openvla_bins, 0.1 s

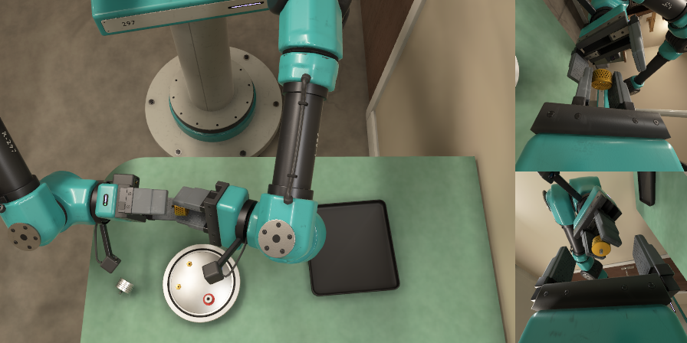R -146 57 806, 99 4 -10, 9 18 98, 94. L -117 56 805, -93 -20 31, -4 -77 -63, 29. Camera 1769, -1 -35 -94

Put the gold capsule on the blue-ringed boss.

125 129 128 127 129 131 255 130 128 128 128 129 128 1
